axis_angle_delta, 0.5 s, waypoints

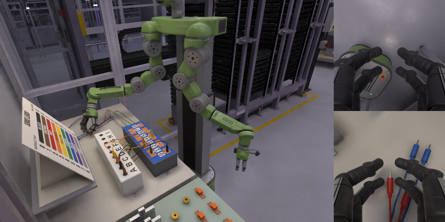R 600 -290 865, 51 38 -77, 60 -80 0, 17, tips 18 -16 146, 18 17 146, -18 17 147, -18 -17 146. L 4 489 670, 0 1 -100, 89 47 0, 24, tips 18 20 146, 18 -20 147, -18 -20 147, -18 20 147. Base. Camera 896 886 1586, -56 -67 -49, -74 67 -6

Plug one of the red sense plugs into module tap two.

right position: 0.4 0.0 -2.1; rotation: -0.59 0.75 -0.29 5.5; gripper: 1.6; thumb: 0.0 0.1 0.0; index: 0.0 -0.2 0.0; middle: 0.0 -0.1 0.0; ring: 0.0 0.0 0.0
left position: 0.0 0.0 0.0; rotation: -1.00 -0.03 -0.03 0.1; gripper: 2.3; index: 0.0 0.0 0.0; middle: 0.0 0.0 0.0; ring: 0.0 0.0 0.0
base: 0.0 0.0 0.0
